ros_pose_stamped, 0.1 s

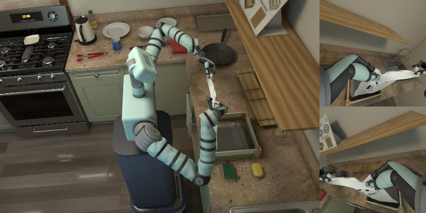R 380 -95 1389, -12 89 -44, 96 -1 -28, 0, tips 13 34 105, 18 42 105, 4 40 106. L 380 108 1390, -13 -89 -44, -96 0 28, 0, tips 14 -35 105, 19 -43 106, 5 -40 105. Base. Camera 116 -968 2421, -2 65 -76, 100 -5 -7
right_pose: {position: {x: 0.3803, y: -0.0953, z: 1.3893}, orientation: {x: -0.653, y: -0.540, z: -0.281, w: 0.451}}
right_gripper: {position: 0.0000}
right_thumb: {thumb_x: 0.0126, thumb_y: 0.0344, thumb_z: 0.1051}
right_index: {index_x: 0.0183, index_y: 0.0417, index_z: 0.1054}
right_middle: {middle_x: 0.0040, middle_y: 0.0396, middle_z: 0.1057}
left_pose: {position: {x: 0.3803, y: 0.1083, z: 1.3896}, orientation: {x: 0.650, y: -0.546, z: 0.280, w: 0.449}}
left_gripper: {position: 0.0000}
left_thumb: {thumb_x: 0.0138, thumb_y: -0.0350, thumb_z: 0.1055}
left_index: {index_x: 0.0192, index_y: -0.0434, index_z: 0.1059}
left_middle: {middle_x: 0.0047, middle_y: -0.0401, middle_z: 0.1053}
base: {forward: 0.0000, left: 0.0000, turn_left: 0.000}

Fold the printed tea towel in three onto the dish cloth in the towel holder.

right_pose: {position: {x: 0.3757, y: -0.0951, z: 1.3849}, orientation: {x: -0.653, y: -0.542, z: -0.275, w: 0.452}}
right_gripper: {position: 0.0003}
right_thumb: {thumb_x: 0.0163, thumb_y: 0.0612, thumb_z: 0.0921}
right_index: {index_x: 0.0158, index_y: 0.0230, index_z: 0.0965}
right_middle: {middle_x: 0.0042, middle_y: 0.0296, middle_z: 0.0997}
left_pose: {position: {x: 0.3757, y: 0.1085, z: 1.3852}, orientation: {x: 0.650, y: -0.545, z: 0.275, w: 0.452}}
left_thumb: {thumb_x: 0.0161, thumb_y: -0.0625, thumb_z: 0.0926}
left_index: {index_x: 0.0154, index_y: -0.0253, index_z: 0.0972}
left_middle: {middle_x: 0.0042, middle_y: -0.0321, middle_z: 0.1008}
base: {forward: 0.0001, left: -0.0001, turn_left: 0.000}
